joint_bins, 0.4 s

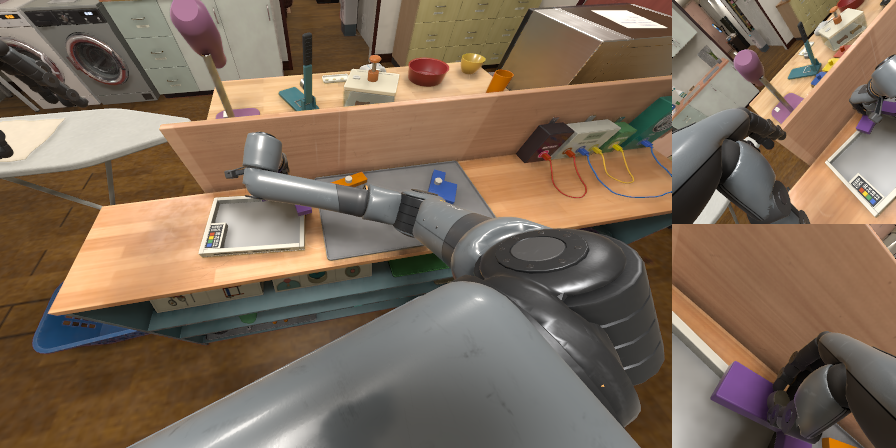R joints 43 26 -50 94 14 -91 68, 628 -76 97, -3 -8 -100, 97 -23 -2, 15, tips 17 30 123, 25 61 124, 6 61 124, -13 42 57. L joints 53 65 -11 115 82 -96 20, 552 222 423, 1 0 -100, -86 51 0, 96, tips 17 13 122, 29 -106 123, 6 -107 125, -18 -107 121. Torso joints 679. Camera 115 -30 601, 50 -23 -83, -42 -91 0

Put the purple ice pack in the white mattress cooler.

134 105 118 102 113 105 171 1 128 128 128 128 128 128 128 128 127 128 129 128 128 128 128 128 128 128 128 255 128 128 128 128 128 128 128 128 128 128 128 128 128
